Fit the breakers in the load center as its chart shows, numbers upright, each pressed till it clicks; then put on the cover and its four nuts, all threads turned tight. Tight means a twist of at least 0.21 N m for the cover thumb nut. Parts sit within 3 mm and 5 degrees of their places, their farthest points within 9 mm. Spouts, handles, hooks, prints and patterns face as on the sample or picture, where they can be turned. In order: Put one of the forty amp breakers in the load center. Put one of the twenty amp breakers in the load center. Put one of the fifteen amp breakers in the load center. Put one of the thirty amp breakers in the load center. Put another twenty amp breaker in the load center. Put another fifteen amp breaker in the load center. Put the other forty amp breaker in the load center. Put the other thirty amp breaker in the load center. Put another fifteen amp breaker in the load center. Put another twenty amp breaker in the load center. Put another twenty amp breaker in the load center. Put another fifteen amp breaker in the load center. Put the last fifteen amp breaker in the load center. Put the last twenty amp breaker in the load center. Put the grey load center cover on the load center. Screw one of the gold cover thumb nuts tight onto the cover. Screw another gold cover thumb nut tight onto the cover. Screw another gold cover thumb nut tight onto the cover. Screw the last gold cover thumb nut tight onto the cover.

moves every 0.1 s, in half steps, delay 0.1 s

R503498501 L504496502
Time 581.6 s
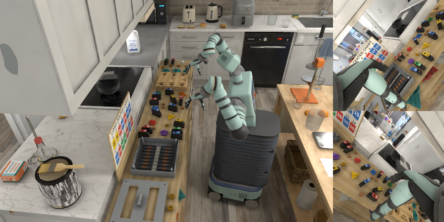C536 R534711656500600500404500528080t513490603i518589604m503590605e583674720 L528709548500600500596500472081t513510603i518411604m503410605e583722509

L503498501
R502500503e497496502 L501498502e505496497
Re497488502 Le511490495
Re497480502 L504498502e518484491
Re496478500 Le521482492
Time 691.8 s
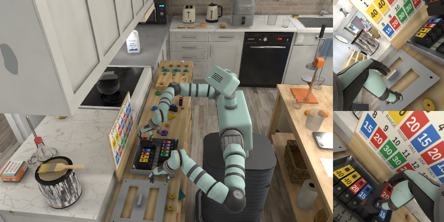C536 R454757538499600502401499513042t513511604i517566605m503567605e500711606 L477753457500600500600500491060t512497604i517425605m503425605e556724406

R507524500
R506540501
R504548502
R501544502
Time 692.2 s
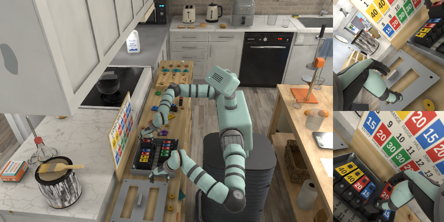C536 R455763537500600502401499513042t513511604i517566605m503567605e500715606 L477753456500600500600500491060t512497604i517425605m503425605e556724406

R501534502
R504520502
R504508502
hold
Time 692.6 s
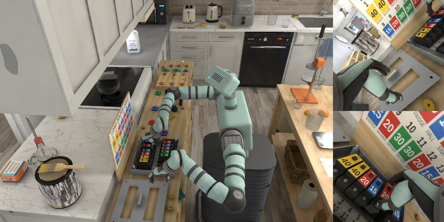C536 R454772538500600502401499513042t513511604i517566605m503567605e500720606 L477753456500600500600500491060t512497604i517425605m503425605e556724406

hold
hold
R501500502
R503504501500498500500
R504506502t500521496m501493499
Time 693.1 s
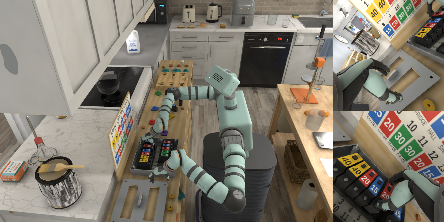C536 R454772538499600502401499513042t513511604i517566605m503567605e500720606 L477753456500600500600500491060t512497604i517425605m503425605e556724406

R504510502
R502514503
R501516502
R501520502
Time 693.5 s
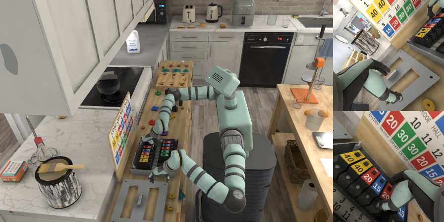C536 R454775538499600502401499512042t512511604i517566605m504567605e500722606 L477753456500600500600500491060t512497604i517425605m503425605e556724406

R502524503 L501498502
Rt503521497
hold
hold
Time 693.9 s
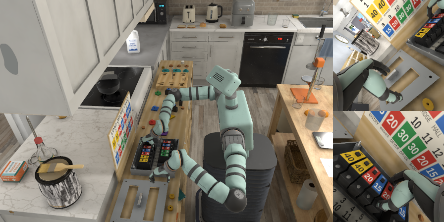C536 R455775537499600501401499512042t512512604i517567605m504567605e500723606 L478753456500600500600500491060t512497604i517425605m503425605e556724406

hold
R502514503t501511499i500493499m500496499 L497500521500516500500t501494500i500505500m500505500
R502504503t500501500i500500501m500500501 L496504543500534500500
R501500502t500499500i500501500m500501500 L495508567500556500500t500494500i500505500m500505500e465522508
R504494502t500499500i500502500m500502500 L494510589501574502500t500498500i500501500m500501500e446538515
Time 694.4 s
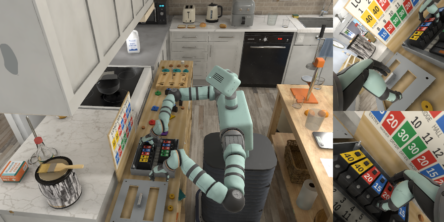C536 R454775538500600502401500512044t512511604i517567605m504567605e500723606 L477754461500600500598500478053t513494604i517428605m503428605e553724407

R504474502t500499500i500503500m500503500 L495510600501582502500t500493500i500504500m500502500e425550528
R504450510500502500500t500498500i500503500m500503500 L495512605500586500500t500498500i500502500m500502500e411560542
R513444539498506501500t500492500i500507500m500507500 L496512606500590500500t500494500i500504500e401562557
R521454574498512501500t501493500m500505500 L496514606503590501500t501487498i500509499m500505499e400558570
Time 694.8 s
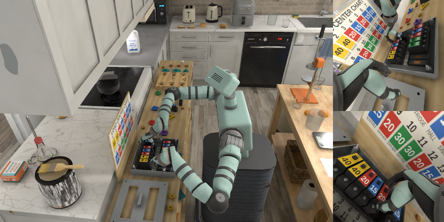C536 R454770538500600502401499512049t512508604i517570605m504570605e500719607 L475757481500600499568500426045t513488604i517432605m503431605e538734413

R525474603499518498500t501496500i500504500 L494514608503588501500t500501500i501500500m500501500e400548582
R529490617499520498500m500501500 L494512608500588500500i500498500e402536595
R529496621499520498500 L494512603500586500500
R530498616499520498500 L496512595501580502500i500498500
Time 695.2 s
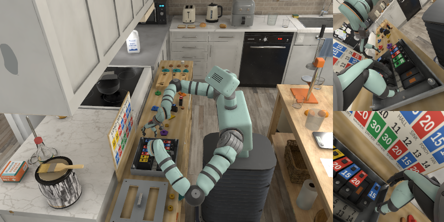C536 R458764555499600500402499522060t512503604i517575605m504575605e504713625 L474761502500600500514500401036t513483604i518436605m503433605e515744430

R524498591502516499500 L499510574501562502500
R519498564502512499500 L500506549501542502500
R510498531 L501500523501520502500
R505498508 L500498504
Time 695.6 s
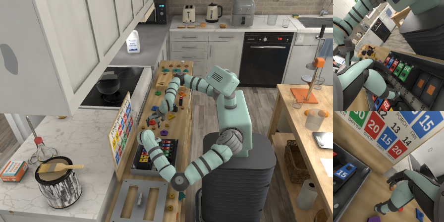C536 R463764577499600500406499534060t513503604i517576605m504575605e512711640 L472764521500600500460500408044t513489604i518433605m503432605e502745448

L501498497500500500500
R502498499
hold
hold
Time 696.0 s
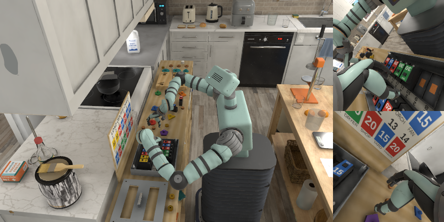C536 R464764580500600500407500536060t513503604i517576605m504575605e512711641 L472764522500600500455500411044t513489604i518433605m503432605e501745450

hold
hold
R502498499
L503498501
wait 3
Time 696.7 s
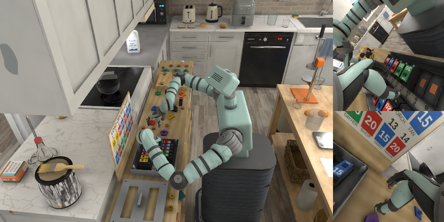C536 R464764580500600500407500536060t513503604i517576605m504575605e512711641 L472764522500600500455500411044t513489604i518433605m503432605e501745450

B500496500
B499489500
B498480499
B498472499
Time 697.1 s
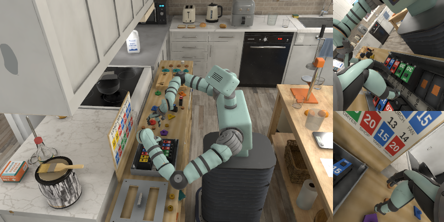C536 R464764582500600500407500536060t513503604i517576605m504575605e513711643 L472764524500600501455501411044t513489604i518433605m503432605e502745452

B498465499
B497459499
B496453499
B496447498
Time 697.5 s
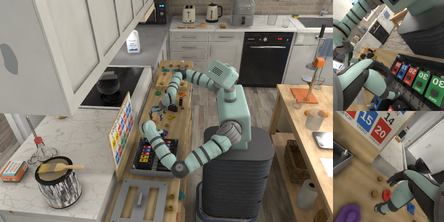C536 R467764597500600500407500536060t513503604i517576605m504575605e516711659 L475764540500600500455500411044t513489604i518433605m503432605e504745467

B495442498
B495438498
B495435498
B495432498
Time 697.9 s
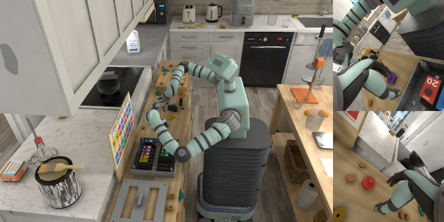C536 R472764627500600500407500537060t513503604i517576605m504575605e521711684 L480764569500600500454500411044t513489604i518433605m503432605e508745493

B495431498
B494431498
B494432498
B495434498
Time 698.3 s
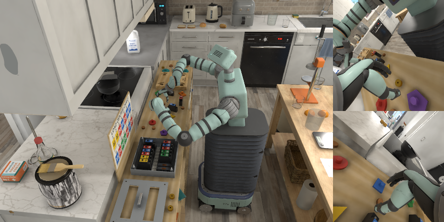C536 R478764658500600500407500538060t513503604i517576605m504575605e527711715 L485764601500600500454500411044t513489604i518433605m503432605e513745523

B495436498
R501498497 B495439498
B496443498
B497449499
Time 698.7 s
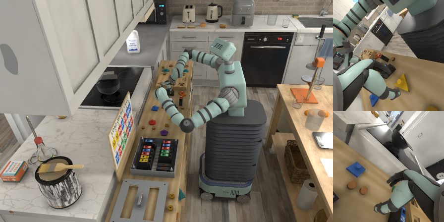C536 R484764687500600500408500538060t513503604i517576605m504575605e533711744 L490764629500600500453500412044t513489604i518433605m503432605e518745552

B497455499
B497461499
B497468499
B498476499
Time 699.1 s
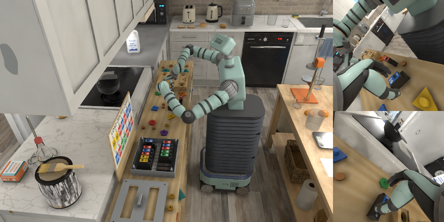C536 R487764706500600500408500538060t513503604i517576605m504575605e537711764 L494764649500600500453500412044t513489604i518433605m503432605e521745573

B499484499
B499492500
hold
hold
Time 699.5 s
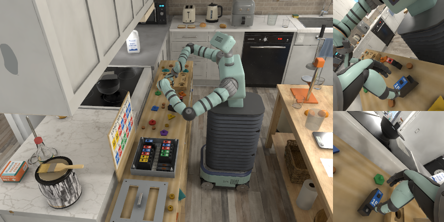C536 R489764713500600500408500538060t513503604i517576605m504575605e538711772 L495764655500600500453500412044t513489604i518433605m503432605e523745581

hold
hold
hold
R506508510 L504508510
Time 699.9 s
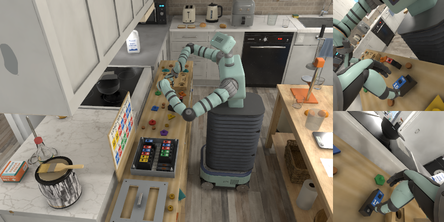C536 R489764712500600500408500538060t513503604i517576605m504575605e539711772 L495764654500600500453500412044t513489604i518433605m503432605e523745581

R509518514500502500500 L506520513500502500500
R507526512 L506528510
R504526507 L502528503
R503516501 L501516502
